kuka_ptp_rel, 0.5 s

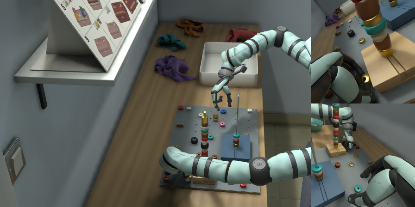R joints 104 78 -76 106 132 -52 35, 557 -118 148, -30 41 -86, 83 55 -2, 26, tips 12 13 105, 13 66 106, 5 36 62. L joints 91 38 -51 36 143 -106 -30, 668 168 9, -26 -4 -97, -15 99 0, 9, tips 15 -23 90, 15 -52 91, 6 -37 60. Torso joints 99. Base. Camera 516 1463 1176, 17 -83 -54, -98 -16 -5

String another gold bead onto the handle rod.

R: PTP_REL {A1 0.11, A2 0.13, A3 0.08, A4 0.04, A5 0.13, A6 -0.14, A7 0.03}
R: GRIP(26.1)
L: PTP_REL {A1 1.93, A2 2.39, A3 5.12, A4 3.06, A5 2.78, A6 -1.63, A7 6.39}
L: GRIP(5.8)
L: SET_thumb({thumb_x -0.7, thumb_y 1.8, thumb_z 0.5})
L: SET_index({index_x -0.4, index_y -0.1, index_z 0.6})
L: SET_middle({middle_x 0.0, middle_y -0.1, middle_z -3.1})
